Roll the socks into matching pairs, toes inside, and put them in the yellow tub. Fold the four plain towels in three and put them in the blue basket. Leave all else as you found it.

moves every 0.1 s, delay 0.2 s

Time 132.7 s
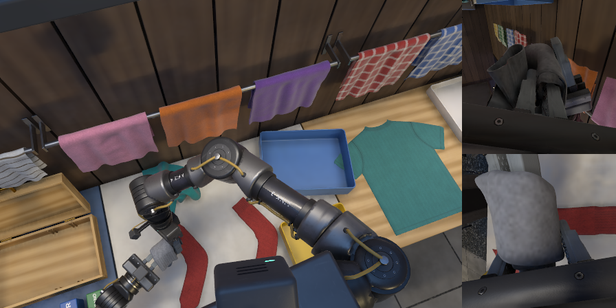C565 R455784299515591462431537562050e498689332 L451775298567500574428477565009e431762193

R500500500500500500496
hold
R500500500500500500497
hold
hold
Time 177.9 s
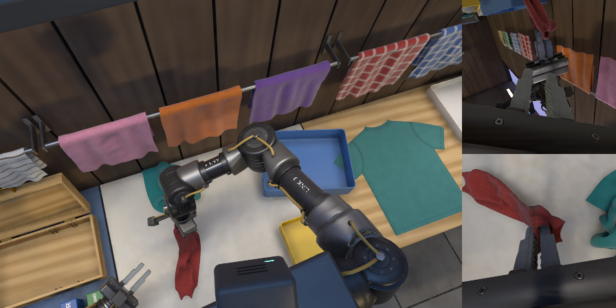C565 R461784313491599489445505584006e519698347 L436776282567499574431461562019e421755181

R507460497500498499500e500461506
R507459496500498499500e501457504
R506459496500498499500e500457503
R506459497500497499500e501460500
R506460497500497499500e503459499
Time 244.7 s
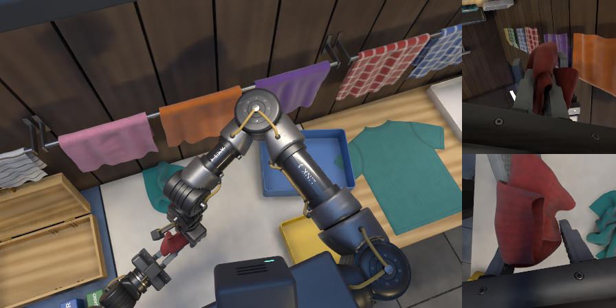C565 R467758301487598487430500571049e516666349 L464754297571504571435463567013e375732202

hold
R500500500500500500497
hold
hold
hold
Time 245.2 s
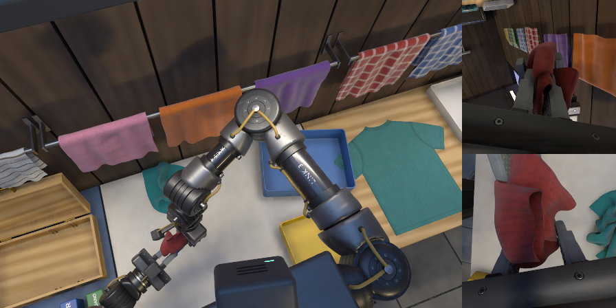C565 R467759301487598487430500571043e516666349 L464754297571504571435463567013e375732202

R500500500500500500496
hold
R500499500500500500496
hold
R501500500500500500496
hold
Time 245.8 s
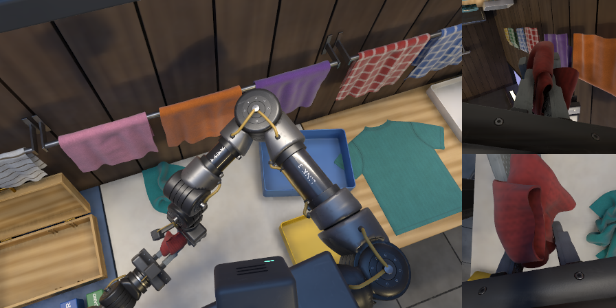C565 R467759301487598487430500571035e516666349 L464754297571504571435463567013e375732202

R500500500500500500496
hold
hold
hold
R501500499500500500496
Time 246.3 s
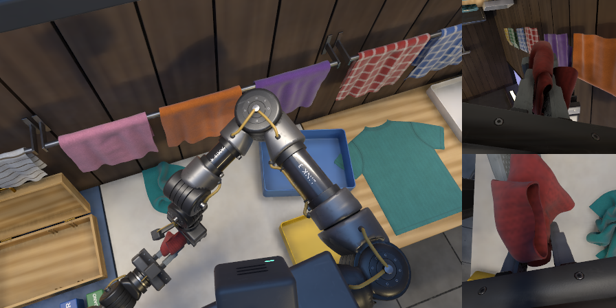C565 R467759301487598487430500571027e516666349 L464754297571504571435463567013e375732202

hold
R500500500500500500496
hold
R500500500500500500496
hold
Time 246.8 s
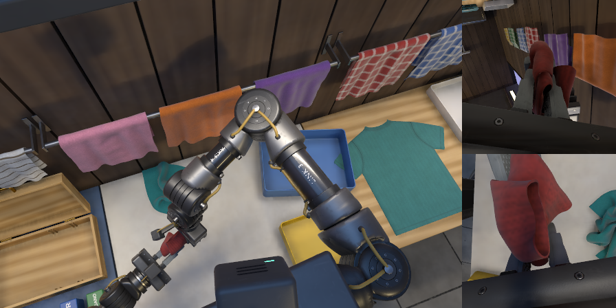C565 R467759301487598487430500571020e516666349 L464754297571504571435463567014e375732202

R501500499500500500497
hold
hold
R500499500
R500499500500500500496
hold
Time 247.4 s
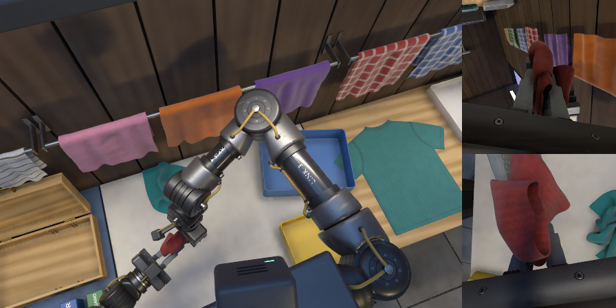C565 R467759301487598487430500571015e516666349 L464754297571504571435463567014e375732202

R500500500500500500496
Re499496499
R500500500500500500497
R500500499500499500505
hold
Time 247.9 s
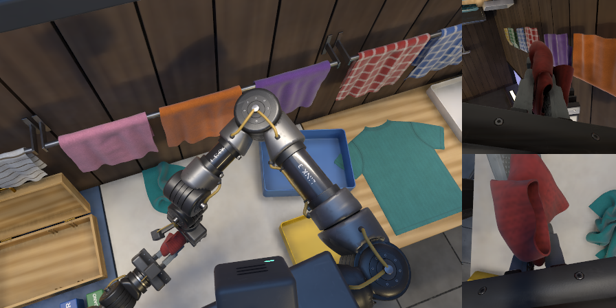C565 R467759301487598488430500571013e516665349 L464754297571504571435463567014e375732202

hold
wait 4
L501500500501500500492
hold
L500500500500500500514
L500499501500500500509
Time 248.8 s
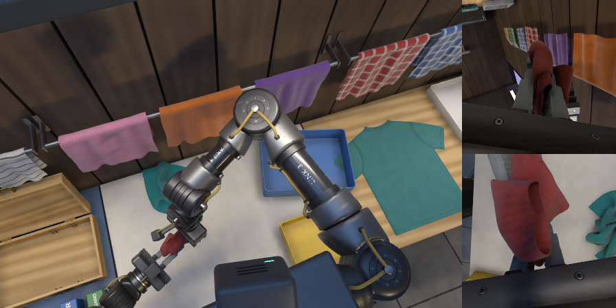C565 R467759301487598488429500571013e516665349 L464754297571504571435463567012e376733202

hold
hold
hold
L500500500500500500497
hold
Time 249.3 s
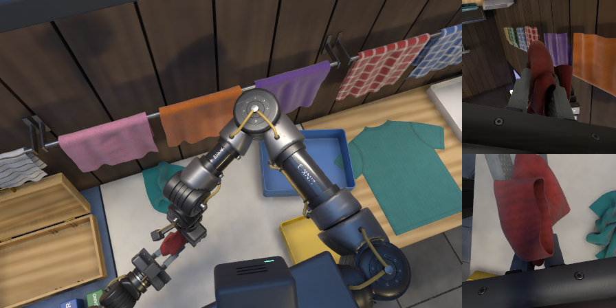C565 R467759301487598487429500571012e516665349 L464753297571504571435463567022e375733202

hold
L501500500500500500509
hold
hold
hold
L499500499
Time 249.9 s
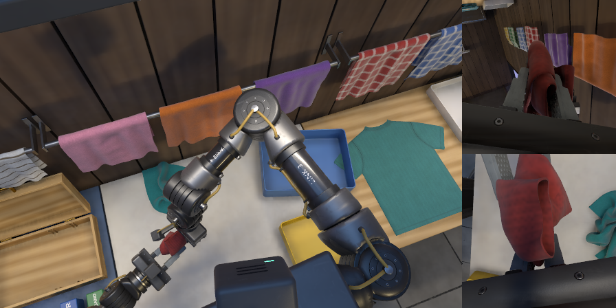C565 R467759301487598487429500571012e516665349 L464754297571504571435463567028e376733202

L498500498
L496500496
L494499494
L491499491499500499500
L489499489
L489500488499500499500
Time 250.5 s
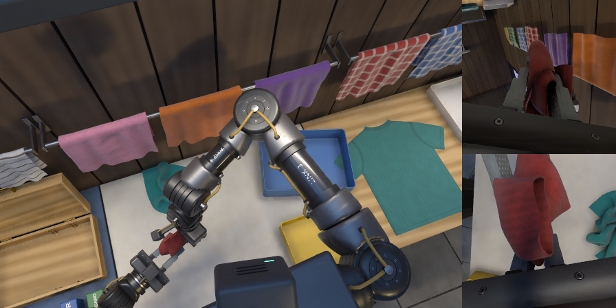C565 R467759301487598487429500571012e516665349 L463754296571504571435463567028e375731201

L488499487499500499500
L488499487498500498500
L488499487
L487499487498500498500
L487499487497500496500
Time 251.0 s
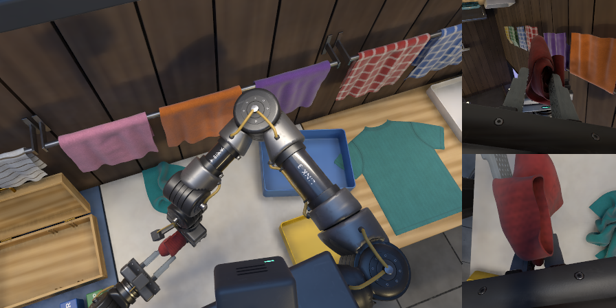C565 R467759301487598487429500571012e516665349 L457753290571504571434466568028e371724195

L486499486495500495500
L485499485494499494500
L486499486494499494500
L489499488495500494500
L492500492497500496500
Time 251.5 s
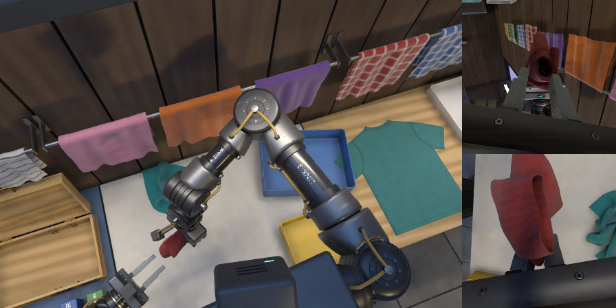C565 R467759301487598487429500571012e516665349 L449753282571504571432477569028e367714189

L497500496498500498500
hold
hold
hold
R509501503500498499500 L500500500
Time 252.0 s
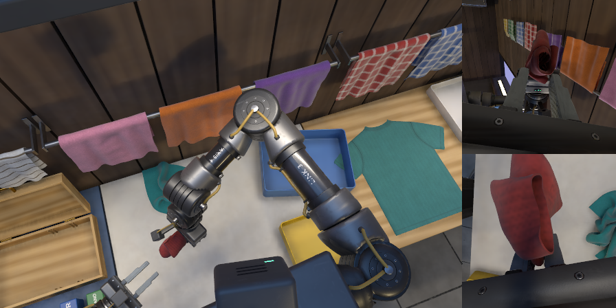C565 R467759301487598487429500571012e516665349 L446753279571504571431483570028e366712188

R518504507500495499500
R528506511500493499500
R535508513500490499500
R542509515500488498500
R545511517500487498500
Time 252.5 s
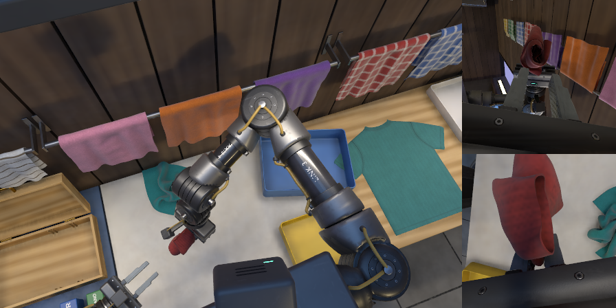C565 R475760304490599487424501565012e520666352 L446753279571503571431483570028e366712188

R548512518500486498500e538504516
R550513518500485498500e540503515
R551513518500485498500e538504511
R549513516500485498500
R545514514500486498505
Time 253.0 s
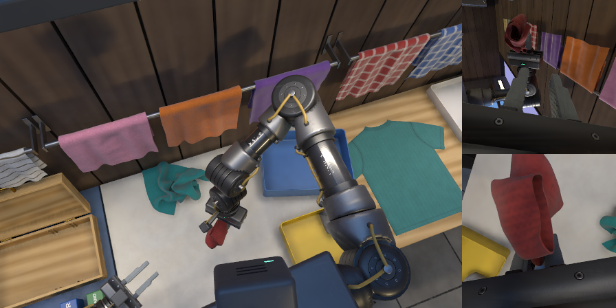C565 R501767314497599485410504543012e542668361 L446753279571504571431483570028e366712188

R544516512500486497500
R546517510501486497500
R549519508501485497500
R551520505501485497500
R553522503500484496500e539525500
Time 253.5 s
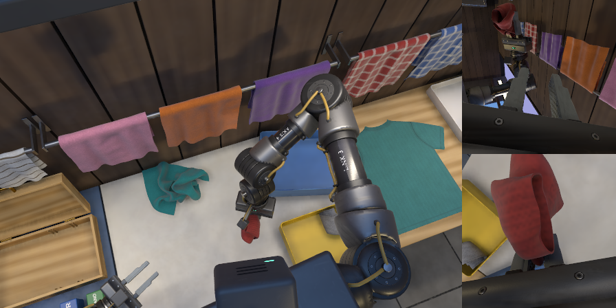C565 R524775319504599486402507519011e560674364 L446753279571504571431483570028e366712188

R553523501500484496500e544532497
R552524500500485496500e544532494
R549525498500485496500e536528492
R546525498500486496500e529521492
R541524497500487496500e525521491
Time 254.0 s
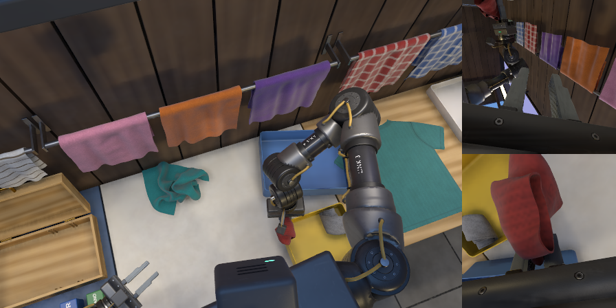C565 R548786320513598487401513496011e577685363 L446753280571504571431483570028e366712188

R534523497500489496500e524525489
R525522497501491496500e515526490
R518521498501493496500
R511521499501494496500
R507520499501495496500
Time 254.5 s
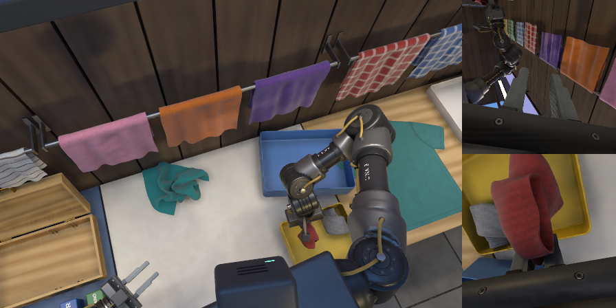C565 R565798319522597491405520476011e590697358 L446753279571504571431483570028e366712188

R505520499501496496500
R504519499501497497500
R504516499501497498500
R503512499501498498500
R501507500
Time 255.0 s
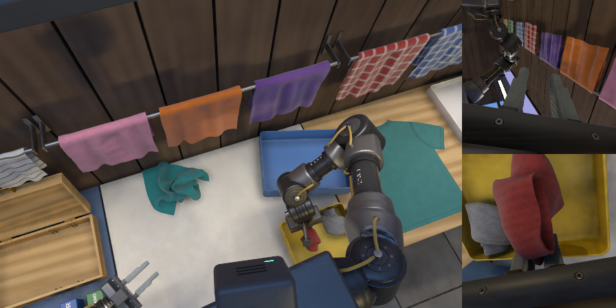C565 R569808318529595494408526470011e586707355 L446753279571504571431483570028e366712188

hold
R500500500
hold
hold
hold
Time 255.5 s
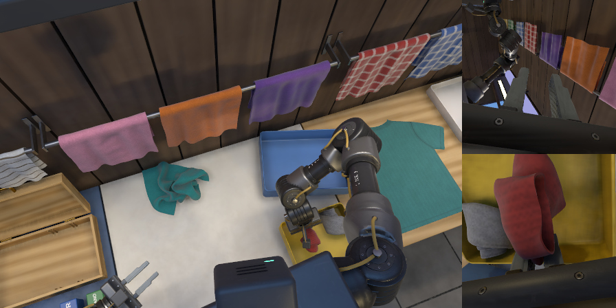C565 R569810318530595495409527469011e585709355 L446753279571504571431483570028e366712188

hold
R500503500501499499500
R500507500501499498500
R500511499502499497500
R500514500503500496500
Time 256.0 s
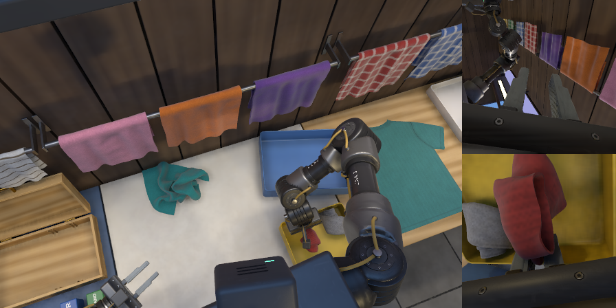C565 R569811318531595496409528469011e584709355 L446753279571504571431483570028e366712188

R500515500503499496500
R500515500503499496500
R500512500503499497500
R500509499502500498500
R500505500501500499500
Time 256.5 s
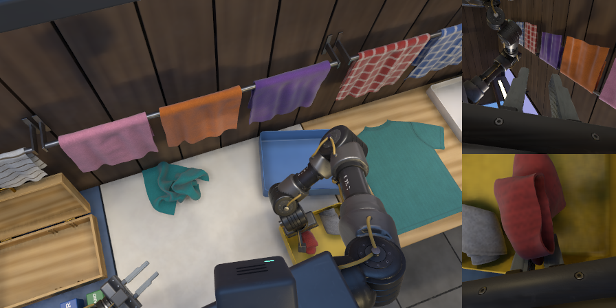C565 R569818318537593500412535469011e577715353 L446753279571504571431483570028e366712188

hold
hold
hold
R499501500500500499514
R498501499500500499518
R496501498
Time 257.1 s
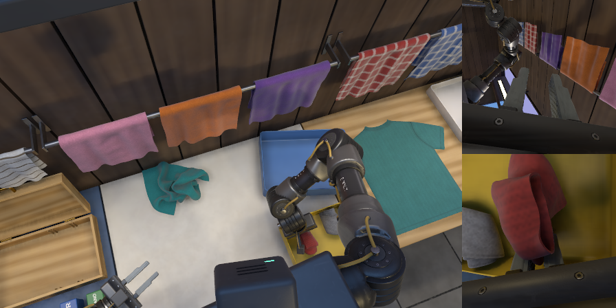C565 R569820318538592502412537470011e575718352 L446753279571504571431483570028e366712188

R495501498500500499516
R494502498
R494504498500500499508
R494504498
R496506498500500499505
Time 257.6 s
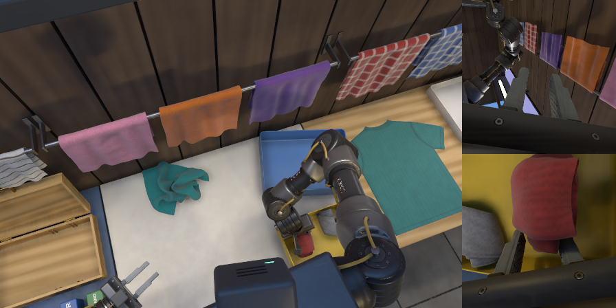C565 R566819317539592502413538470045e572719352 L446753279571503571431483570028e366712188

R495505498
R498504499500500499503
R497502498e492500500
R497500499
R496495498500500500500
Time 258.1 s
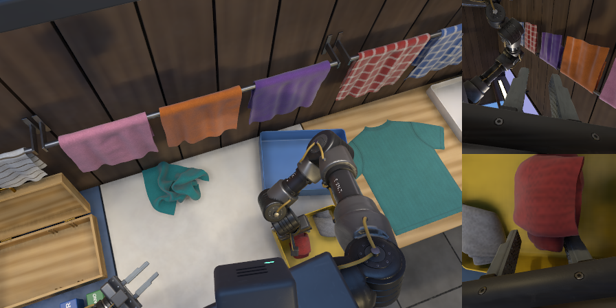C565 R564819317540592502413539470051e569719352 L446753279571503571431483570028e366712188

R495489499500500501500
R493483499499500502500
R493480499499500502503
R492477498499499502500e492482509
R491476498499500503500e487476511
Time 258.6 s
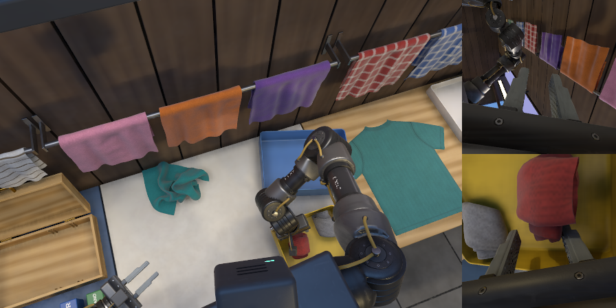C565 R562814316538592501412537470052e567717353 L446753279571504571431483570028e366712188

R492477498499500503500e490477510
R493479499499500503500
R494482499499500502500
R496487499499500501500
R498493500499500501500
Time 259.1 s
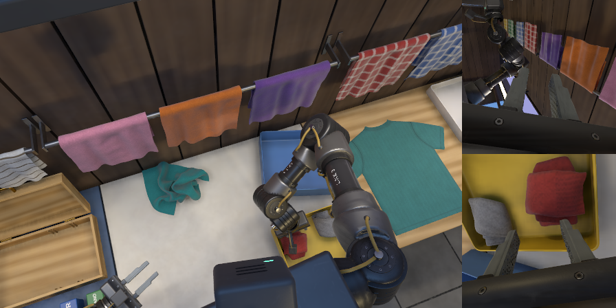C565 R557802315533594500410531469055e563706358 L446753279571504571431483570028e366712188

hold
hold
hold
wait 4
R492497501500504501500 L498501502498500500500
R482495503500509503503 L497502503496500501500
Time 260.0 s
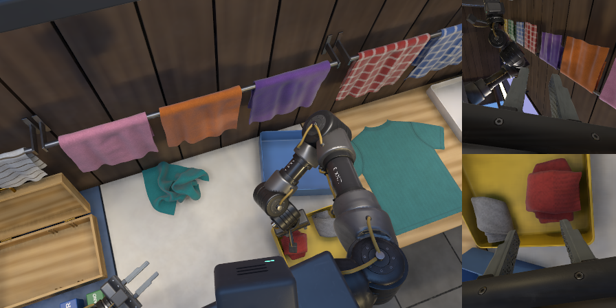C565 R557800315532595499410530469055e564704358 L446753279571504571431483570028e366712188

R473492505499514505500 L495503504494499501500
R468490507499517506494 L494504505493499501500
R465488507498518507500 L494504506493499500500
R465489507498519506493 L494504506493498501500
R464489507498519506500 L493504506492498501500
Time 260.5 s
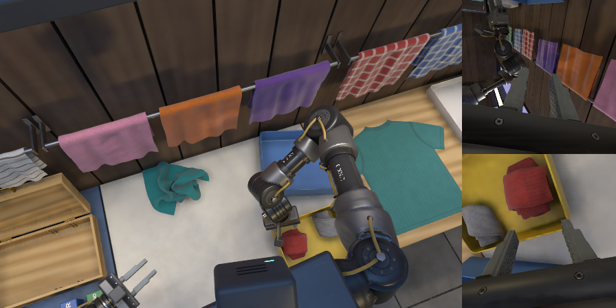C565 R544796318523597492403523491052e565699360 L444754282570511571430489571028e365710189

R463489507497519506500 L492504506492498501500
R463489507497519505500e498490503 L492505506492498501500
R464490507496519504497e496492502 L493505506491498501504
R463490506496520504507e495494501 L492505507491498501500
R464491507496520503500 L492505508490498501500
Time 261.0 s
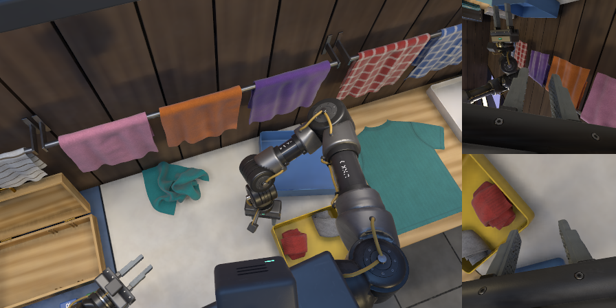C565 R527791321511598482403515519048e565695361 L441756284567521571428497569028e364708190

R463492507496519503500 L491505508490497501497
R463493507496519502497 L490505508489496501500
R463495507497520501500 L489506509488495501500
R463497506497520500497 L488507510487495501500
R462500507498520500500 L487508511487494502500
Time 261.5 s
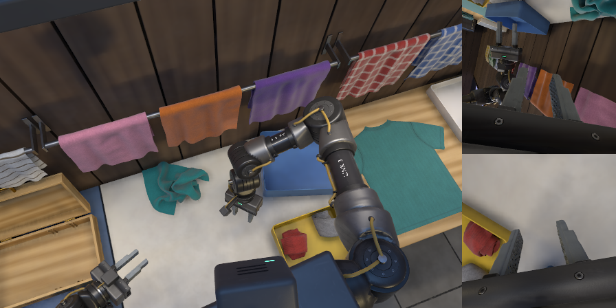C565 R509787324500596474414513550045e561693361 L436759288563534569425508565029e362706192

R462502507499520500500 L486508511486494502500
R462504507501520500500 L486507511486493502500
R462505508502520501496 L486507511487493502500
R463507508502519502500 L487507510488493503504
R462508508503520502500e480509493 L487507510488493503500
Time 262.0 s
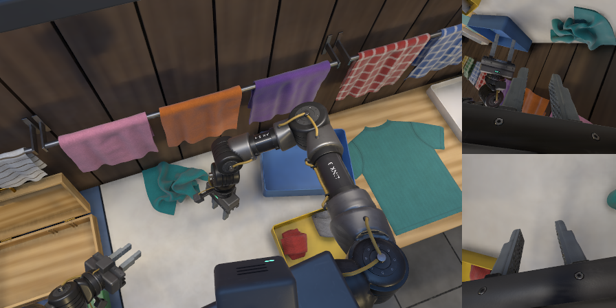C565 R488788328490596474439514578039e550698359 L429763294554553565417521552029e360705198

R463509508504520503500e479508493 L487507510488492503500
R463509507504520503496 L486507510488492502500
R464510507504519504500 L486507510488492502500
R464511508504519504500 L487507510488491503500
R465513508504519505500 L487507510488491504500
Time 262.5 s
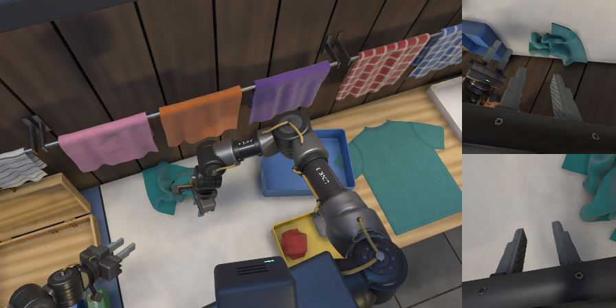C565 R469792332478596485469508595035e540703355 L422767299543568559410526535033e359707206

R466514507503519505497 L486507510489490504503
R469514506503518505507 L486507510489490503500
R472514506503516505500 L486507510489490504500
R477514504502513504500 L486505510490490504497
R482514503501511503500 L487505509491491504500
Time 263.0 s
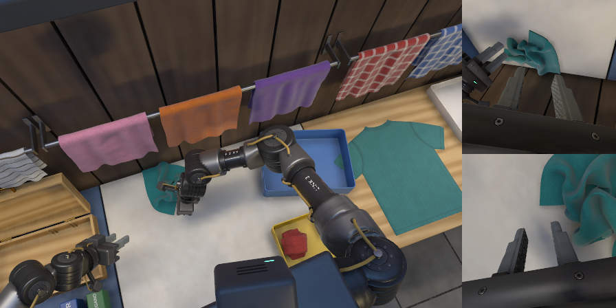C565 R452799336468595498500502600032e531711348 L415770305530581551404526514036e359709218

R487516502501509502500 L488505508492491504500
R490517500501507501500 L490505507493492504507
R492518500501506500500 L491504506494493503500
R492518500500505500500 L493503506495494503500
R494516500500504500500 L494503505496495502500
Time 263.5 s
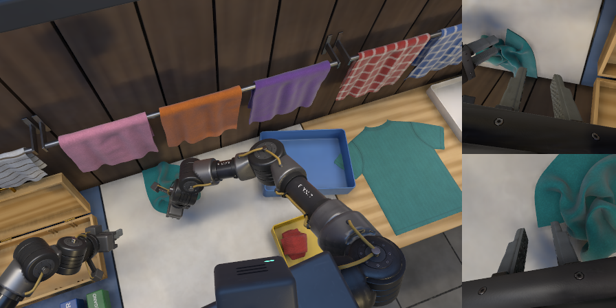C565 R445807336466594504515501599032e526718342 L409773309518589543402521497033e360709230

R496512500500503500500 L495502504497496502500
R499506500
R500502500
Re498497500
L500500500500499500500
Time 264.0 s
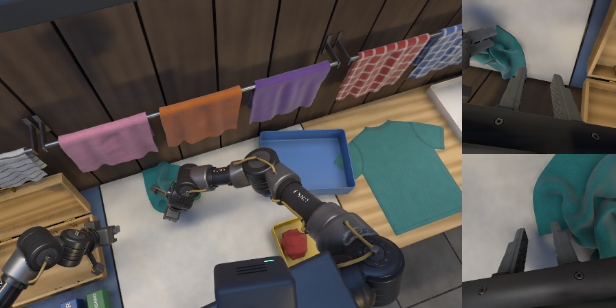C565 R444812337466594506519501598032e523721338 L407774310513591540402518490033e361710234

L500500500
hold
hold
R499503500
R499508500
R498513500
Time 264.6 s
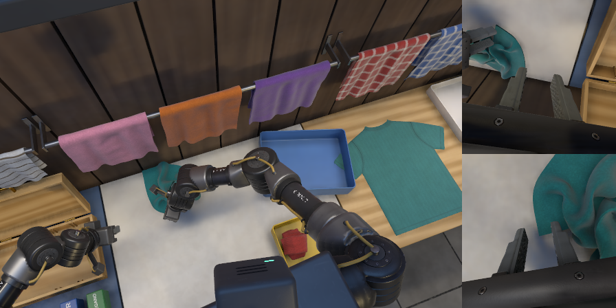C565 R444813337466594506519501598032e523720338 L407774310513591540402518490033e361709234

R498515501
R498516501
R498516501
R499513500
R500509500
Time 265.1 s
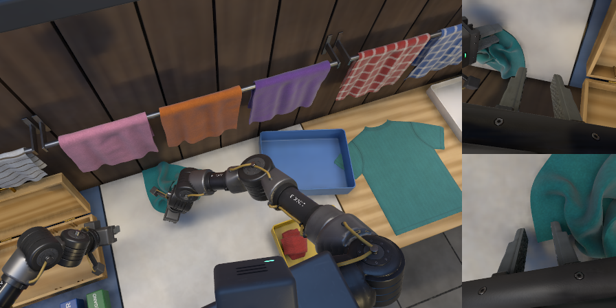C565 R442820337466594506519501598032e520724334 L407774310513591540402518490033e361709234

R500504500
R500503500
hold
hold
R500503500500500500503
R500503500500500500503
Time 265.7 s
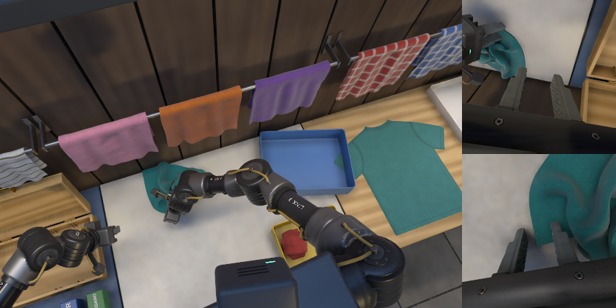C565 R442822337466594506519500598032e519725332 L407774310512591540402518490033e361709234

R500503500500500500491
hold
hold
hold
R500503499499500500490
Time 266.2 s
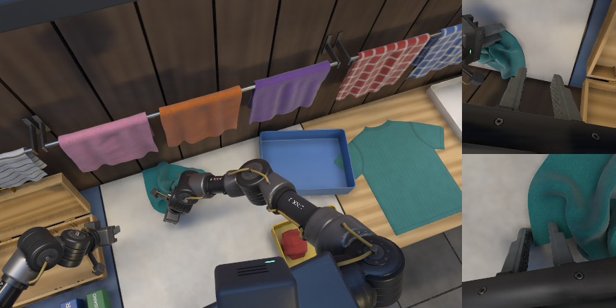C565 R442822337466594507519500598026e519725332 L407774310513591540402518490033e361709234

R500503500499500500490
R501503499
R501503499499500500503
R501503499499500500495
hold
